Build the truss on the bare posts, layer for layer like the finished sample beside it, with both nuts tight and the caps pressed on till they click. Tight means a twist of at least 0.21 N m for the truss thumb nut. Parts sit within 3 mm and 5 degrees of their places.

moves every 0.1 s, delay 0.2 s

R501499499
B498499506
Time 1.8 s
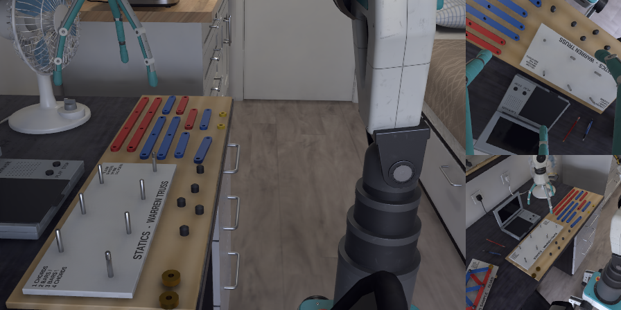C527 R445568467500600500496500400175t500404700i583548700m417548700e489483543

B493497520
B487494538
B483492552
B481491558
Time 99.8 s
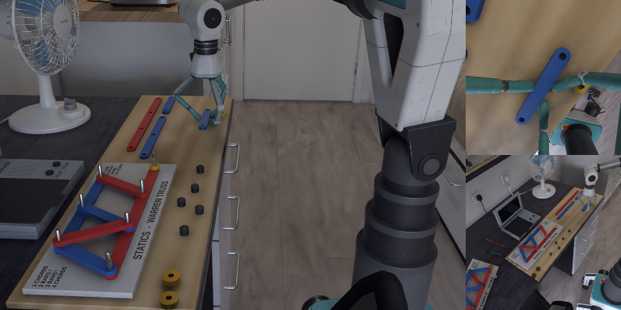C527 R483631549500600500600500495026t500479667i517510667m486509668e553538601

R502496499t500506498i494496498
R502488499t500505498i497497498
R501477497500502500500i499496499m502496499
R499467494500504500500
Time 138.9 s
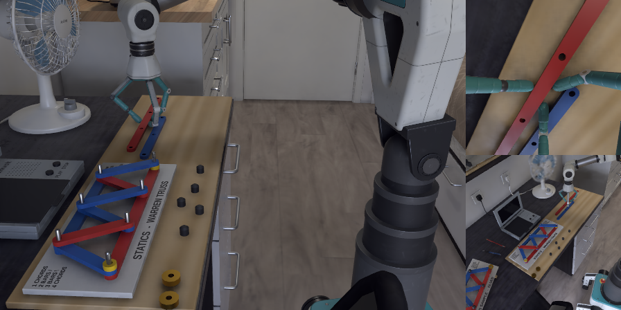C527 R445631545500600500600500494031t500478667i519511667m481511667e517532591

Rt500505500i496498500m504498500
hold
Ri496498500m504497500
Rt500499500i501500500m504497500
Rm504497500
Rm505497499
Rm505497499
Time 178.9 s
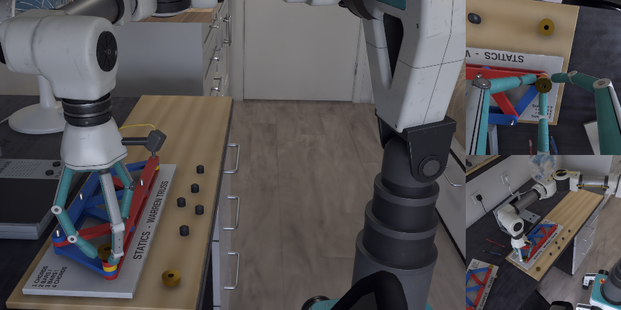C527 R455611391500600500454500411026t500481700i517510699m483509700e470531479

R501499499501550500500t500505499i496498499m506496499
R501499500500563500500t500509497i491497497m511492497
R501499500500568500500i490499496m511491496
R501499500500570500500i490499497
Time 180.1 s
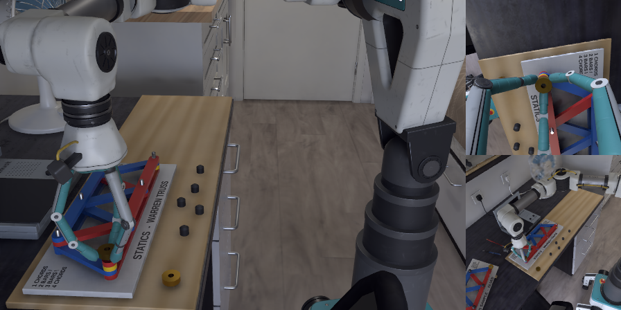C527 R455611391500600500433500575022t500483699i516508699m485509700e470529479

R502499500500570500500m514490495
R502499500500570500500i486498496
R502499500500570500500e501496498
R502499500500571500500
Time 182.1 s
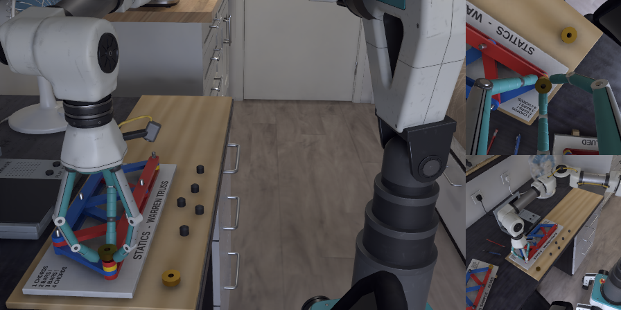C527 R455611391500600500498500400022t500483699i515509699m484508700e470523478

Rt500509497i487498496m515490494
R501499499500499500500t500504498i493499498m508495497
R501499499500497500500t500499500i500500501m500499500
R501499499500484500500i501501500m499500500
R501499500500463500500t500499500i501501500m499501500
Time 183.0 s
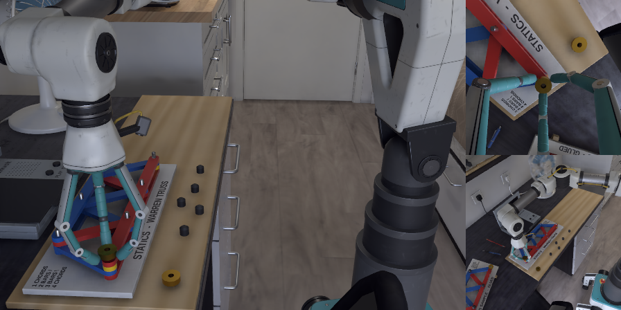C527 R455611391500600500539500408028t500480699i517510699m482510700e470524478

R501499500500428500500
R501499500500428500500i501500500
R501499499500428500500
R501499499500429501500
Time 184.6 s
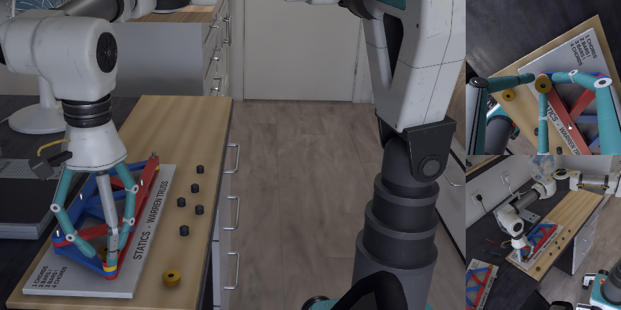C527 R455611391500600500444500583032t500478699i520511699m480511700e470529479

R502499499500428500500
R502499499500428500500
R502499499500429501500
R501499500500429501500
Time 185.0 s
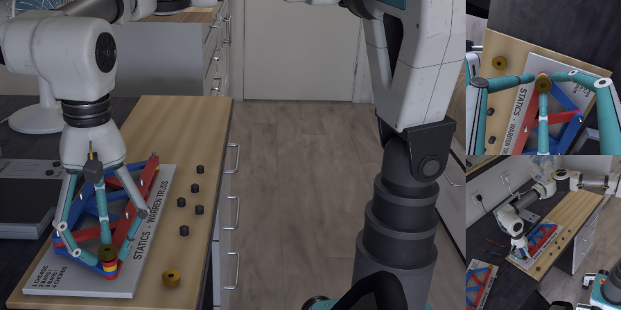C527 R455611391500600500401500515032t500478699i520511699m480511700e470530479

R501499500500428501500
R501499500501428500500
R501499499501441500500
R501499499500463500500
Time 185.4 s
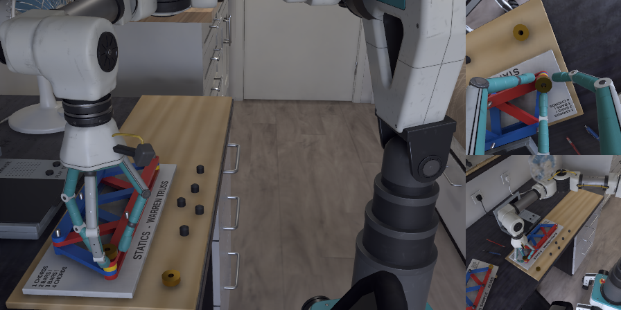C527 R455611391500600500423500437032t500478699i520511699m480511700e470531479

hold
hold
hold
hold
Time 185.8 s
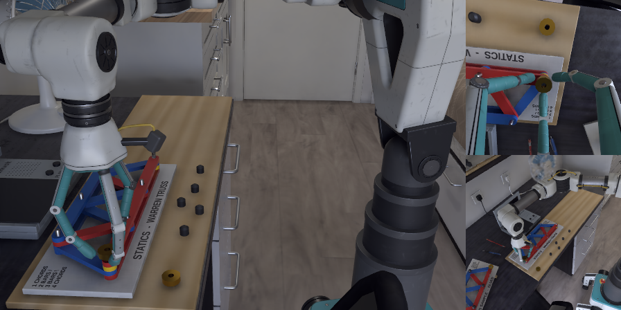C527 R455611391500600500456500410032t500478699i520511699m480511700e470531479

R501499499500502500500t500502500i498499500m503498499
R501499499500504500500t500504500i496498500m505497499e500497497
R501499499500508500500t500504500m505497500
R501499499501514500500t500504500i496498500m504498500
R502499499501532500500t500499500i496498500m499501500
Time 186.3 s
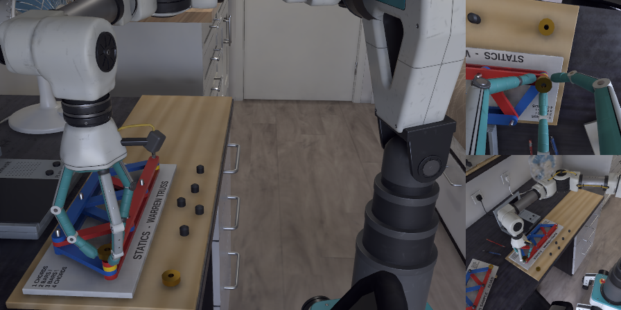C527 R455611391500600500454500411026t500481699i517510699m483509699e470531479

R502499499500550500500t500502499i497499499m503498499
R501500499500563500500t500506498i493497497m509494497
R500500500500569500500i493497497
R501499500500570500500t500506498i491496497m509493496
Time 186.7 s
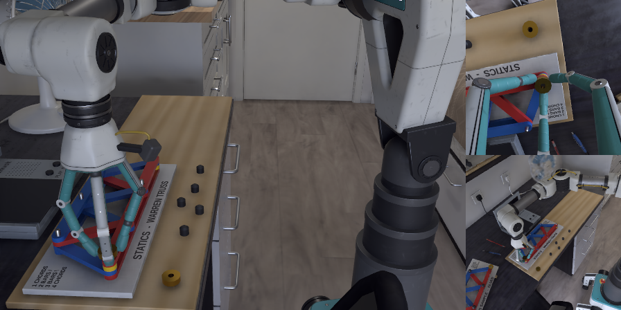C527 R455611391500600500423500436024t500481699i515508699m484510700e470530478

R501499500500571500500t500507498i490497497
R501499500500571500500
R501499500500571500500i489498497m509492497
R501499500500570500500
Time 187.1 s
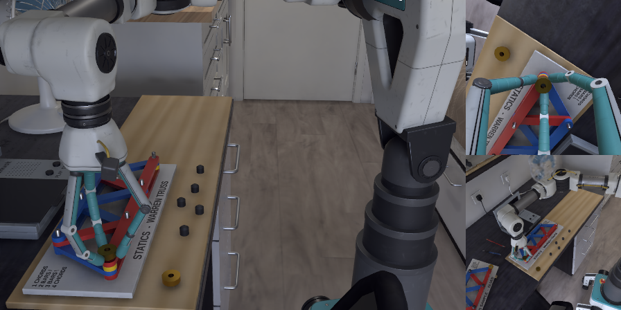C527 R455611391500600500401500512022t500483699i516507699m486510699e470530478

R501499500500570500500
R502499500500570500500
R502499500500571500500
R502499500500571500500
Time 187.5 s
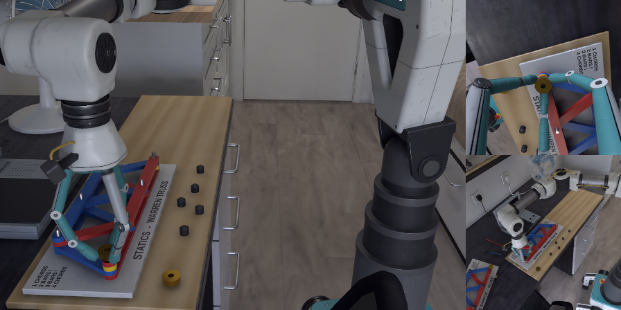C527 R455611391500600500441500581022t500483699i516507699m485510699e470529479

R502499500500571500500t500507498i488497496m510491496
R502499499500571500500t500509498i486497496m511490496
R502499499500570500500t500510497i485496495m513490495
R502499499500570500500t500508498i487497497m511491496e501496497
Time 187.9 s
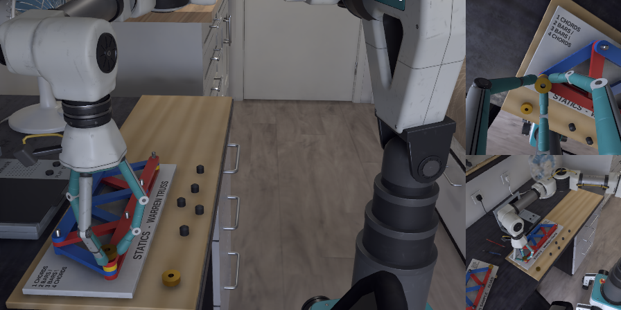C527 R455611391500600500519500598022t500483699i515507699m485510699e470529479

R502499499500570499500t500507498i489498497m510492496
R502499499500571499500t500506498i490499497m509492496
R501499499500571500500t500507498i488498496m510491496
R501499499500571500500t500509498i487497496m512491496
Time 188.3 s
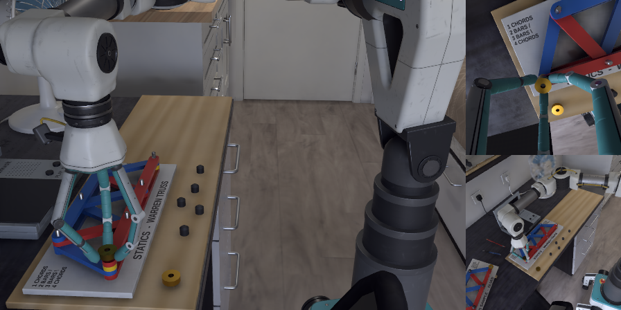C527 R455611391500600500585500553022t500483699i515507699m485510699e470527479

R501499499500571500500t500508498i488498497m511492496
R501499499500571500500t500506498i490499497m509492496
R501499499500571500500t500507498i488498497m511491496
R501499499500570500500t500508497i487497496m512490495
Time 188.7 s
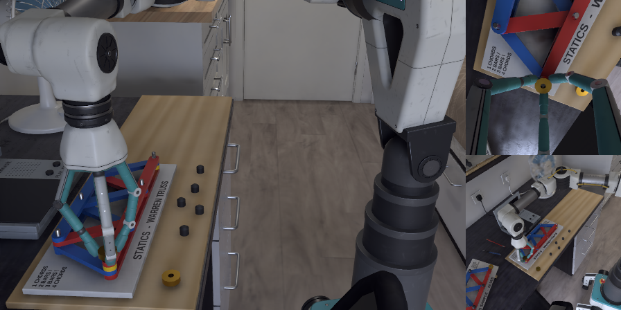C527 R455611391500600500596500473022t500483699i515508699m485510699e470526478

R501499499500570500500t500510497i485496495m514489494
R501499499500570500500
R501499499500567500500t500509497e501495497
R500499499500548500500
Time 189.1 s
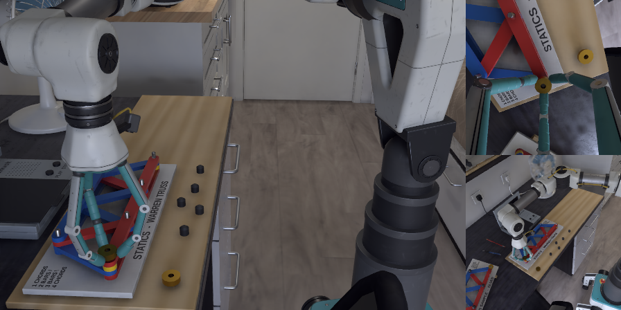C527 R455612391500600500547500412021t500483699i515508699m485510699e470525478

R500499499500526500500t500507498i488497497m512491496
Rt500506499i490499498m509492497
Rt500507498i488498497m511492496
Rt500509498i486497496m512491495
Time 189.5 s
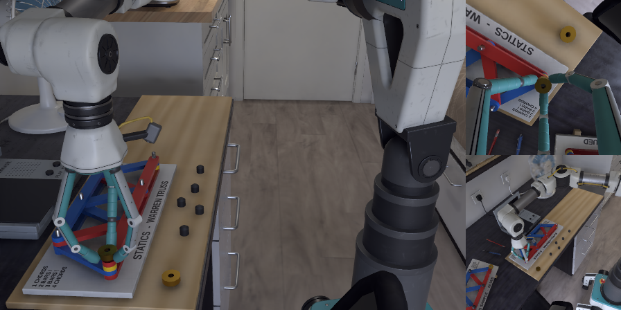C527 R455612391500600500497500400022t500483699i515508699m485510699e470524477

R500499500500500500500t500510497i485496495m514490494
R500499500500499500500t500505499i493498498m507495498
R500499500500497500500t500499500i501500500m500500501
R500499500500484500500i501501500m499500500
R501499500500463500500t500498500i501501500m499501500
R501500499500444500500t500498500i501501500m498501500
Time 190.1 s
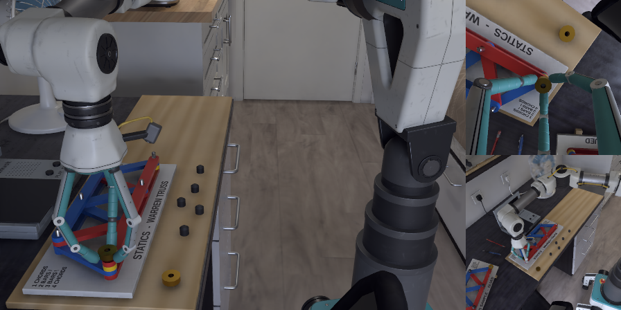C527 R455611391500600500496500400023t500482699i516508699m485510700e470524478

R501499499500433500500t500497500i502501500m497502500
R501499499500429500500t500499500
R501499500500428501500t500499500i502501500
R502499500500428501500i501501500
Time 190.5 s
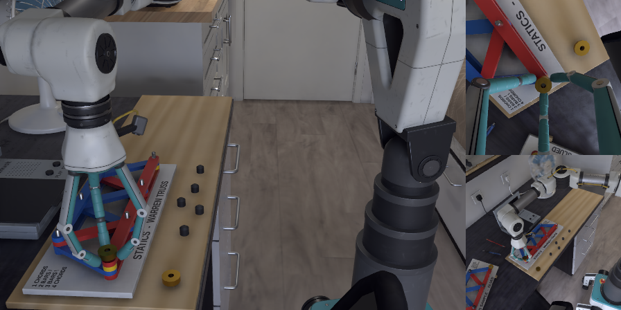C527 R455611391500600500547500412029t500479699i518509699m482511700e470525478

R502499500500428501500t500499500m499500500
R502499499500429500500
R501500499500429500500
R501499499500429500500
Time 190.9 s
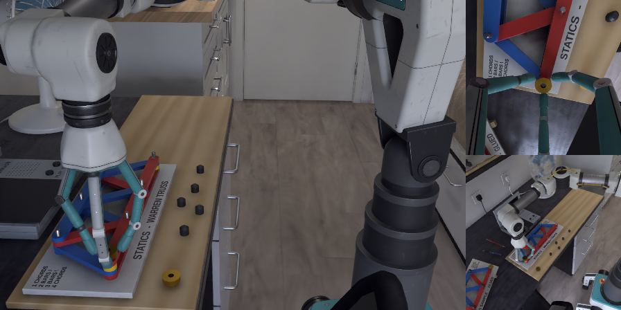C527 R455611391500600500597500476032t500478699i519511700m481512700e470526478

R501499499500428501500
R501499500500428501500
R501499500500428501500
R501499500500428500500
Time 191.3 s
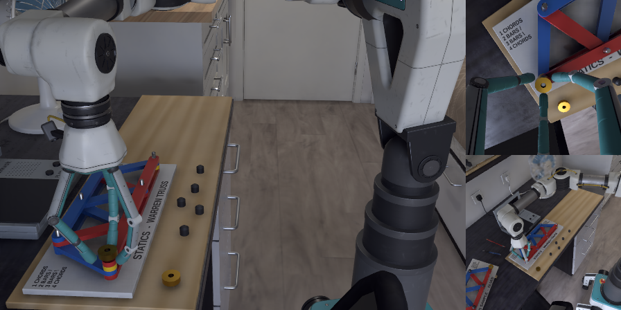C527 R455611391500600500583500556032t500478699i519511700m480512700e470528478

R501499499500428500500
R501499499500428500500
R501499499500429501500
R501499499500429501500
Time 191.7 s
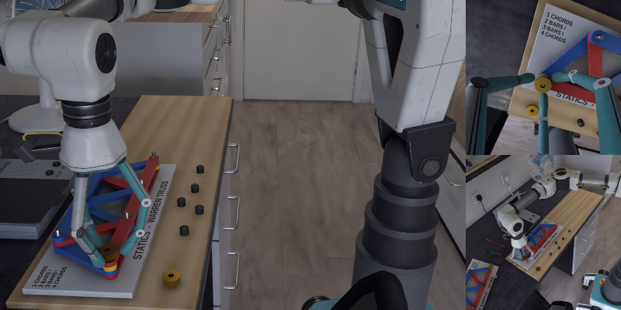C527 R455611391500600500514500599032t500478699i519511700m480512700e470529478

R501499500500429501500
R501499500500428500500
R502499500500428500500
R502499499500428500500
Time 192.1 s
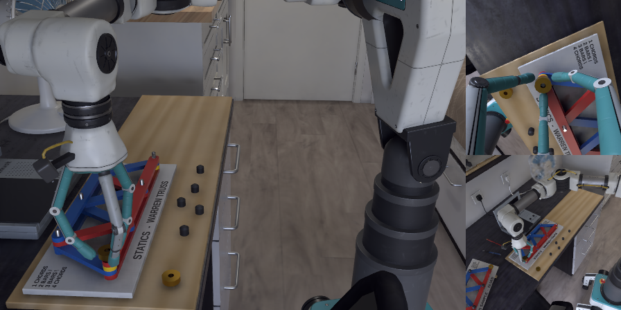C527 R455611391500600500436500577032t500478699i519511700m480512700e470530478

R502499499500428500500
R501499499500428500500e501500498
R501500499500428500500
R501499499500429501500
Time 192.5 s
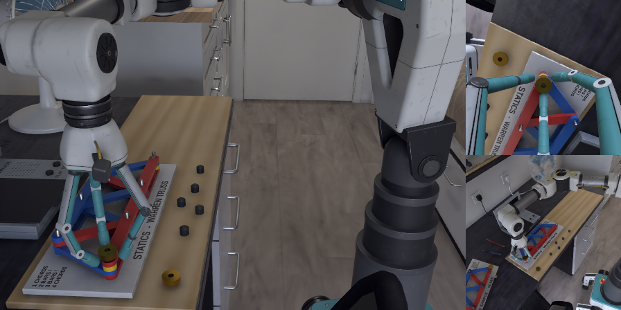C527 R455611391500600500400500504032t500478699i519511700m480512700e470531479

R501499499500429501500
R501499500500441501500
R501499500501463500500
hold
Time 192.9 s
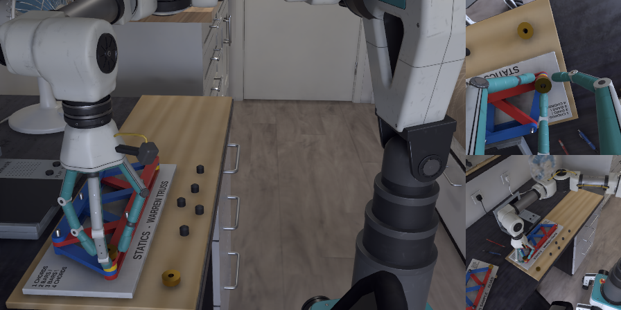C527 R455611391500600500430500429032t500478699i519511700m480512700e470530479

hold
R501500499500499500500
hold
hold
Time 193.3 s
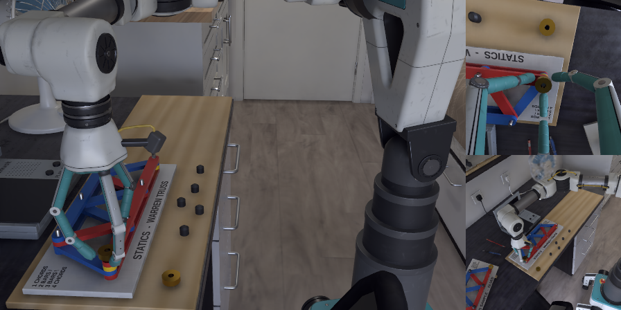C527 R455611391500600500456500410032t500478699i519511700m480512700e470531478

R501499500500502500500t500502500i497499500m503498499
R501499500500504500500t500504500i495498500m505497499
R501499500500508500500t500504500m505497500
R501499499500514500500t500504500i496497500m504497500
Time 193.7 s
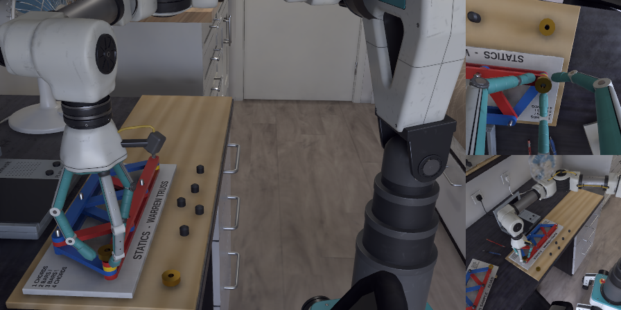C527 R455612391500600500455500411029t500479699i518510700m482511699e470531478

R501499499500532500500t500500501i500499500m499500500
R501499499500550500500t500503499i494497498m505497498
R501499499500563500500t500508497i488495496m510494496
R501499500500568500500i488497496
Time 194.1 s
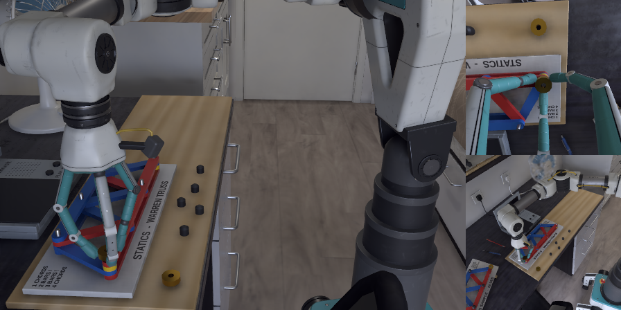C527 R455612391500600500436500424025t500481700i517508700m484510700e470531479

R501499500500570500500
R501499500500571500500m508493497
R501499500501571500500i488498496m509492497
R501499500501571500500t500508498i486497496m510492496
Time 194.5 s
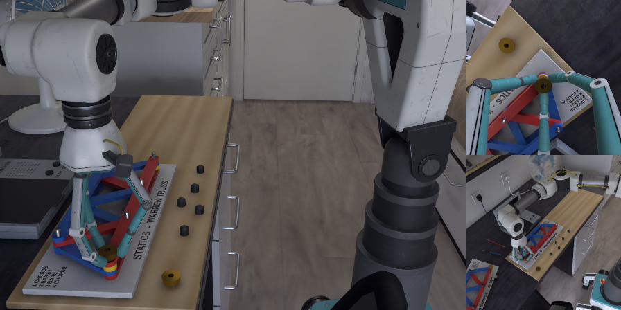C527 R455612391500600500400500491022t500483699i516507699m485510699e470531479

R501498500500571500500t500509497i485497495m512491495
R501498500500571500500i484496495e500496499
R501498500500571500500
R502499500500570500500i484497495
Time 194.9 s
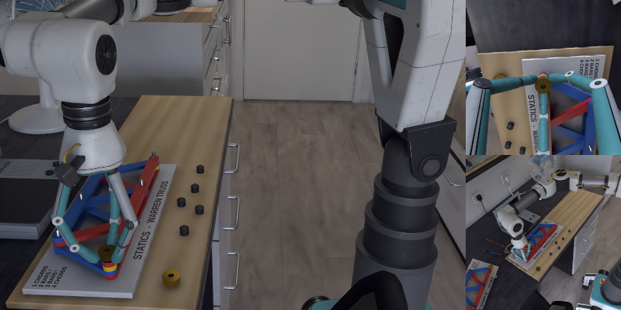C527 R455612391500600500426500567022t500483699i515507699m485509699e470530478

R502499500500570500500
R502498500500570500500
R502498500500571500500
R502498499500571500500
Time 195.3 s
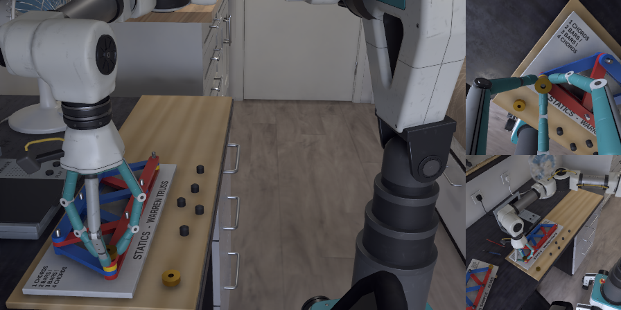C527 R455612391500600500499500600021t500483699i515508699m485509699e470529478

R502498499500571500500t500508498i487498496m511492496
R502499499500571500500t500506498i489499497m509493497
R502499499500571500500
R502499499500571500500i488499496
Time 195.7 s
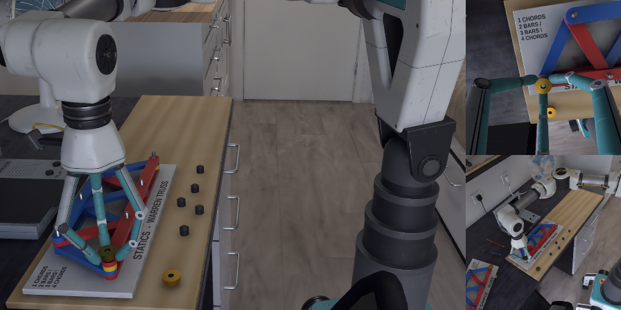C527 R455612391500600500573500569022t500483699i515508699m484509699e470528478

R502499499500570500500t500508498i487498496m511492496
R501498499500570500500t500509497i485497495m513492495
R501498499500570500500m514491495e501494497
R501498499500571500500
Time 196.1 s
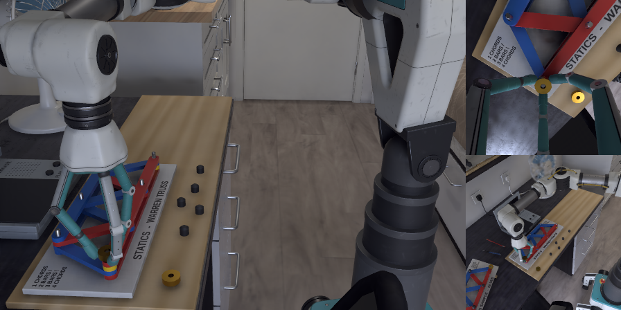C527 R455612391500600500600500494022t500483699i514508699m484509699e470527478

R501498499500571500500t500505499i489499497m509493497
R501499499500571500500t500506498i487498496m511493496
R501499499500571500500t500508498i486498496m512492496
R500499499500567500500t500509497i485497495m514491495
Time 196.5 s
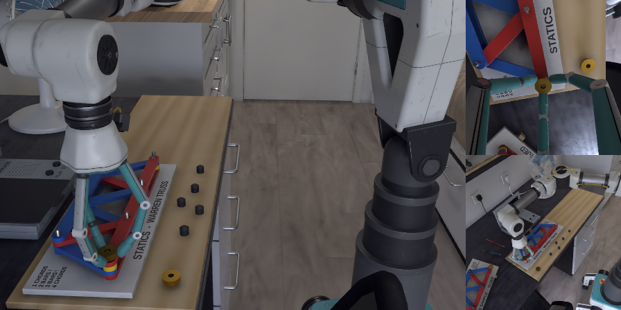C527 R455612391500600500563500423022t500483699i514508699m484509699e470525478

R500498499500548500500
R500498499500526500500
hold
hold
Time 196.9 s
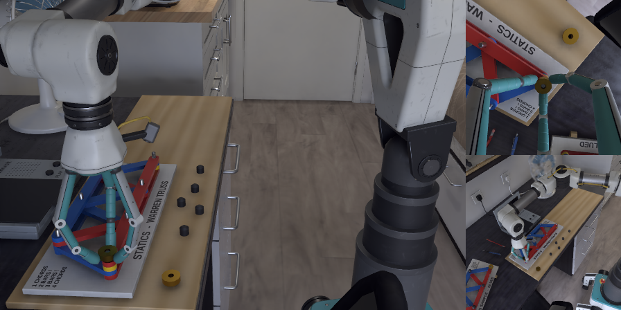C527 R456612391500600500500500400022t500483698i514508699m484509699e470524477

hold
hold
R500498499500498500500t500504499i492498498m507496498
R500498499500493500500t500501500i500500501m500500501
R500498499500473500500t500499500i501501500m499500500
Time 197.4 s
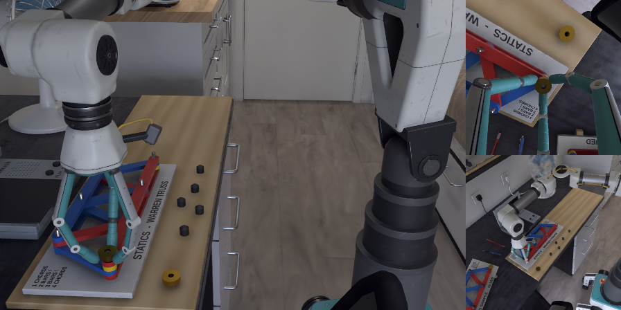C527 R456612391500600500495500400022t500483698i514508699m484509699e470524477

R500499500500452501500t500499500i501501500m499501500
R501499500500436501500t500498499i501501499m498502499
R501500500500430500500i502501500
R501499500500429500500t500499500
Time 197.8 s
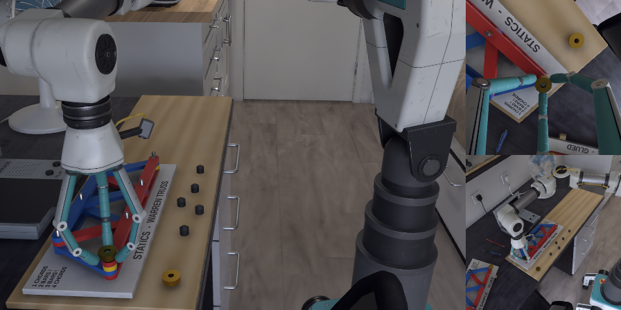C527 R455612391500600500529500404026t500481699i516510700m483509700e470525478

R501500500500429500500i501500499
R501499499500429501500t500500501i502501500
R502499499500428501500t500499501
R501499499500428501500t500498500m499501500
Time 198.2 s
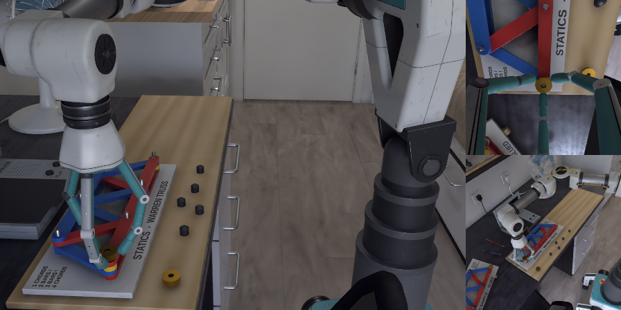C527 R455612391500600500590500456029t500479699i518511699m481511699e470526478

R502499499500428500500t500498500
R501499500500428500500
R501499500500428501500
R501499500500428501500
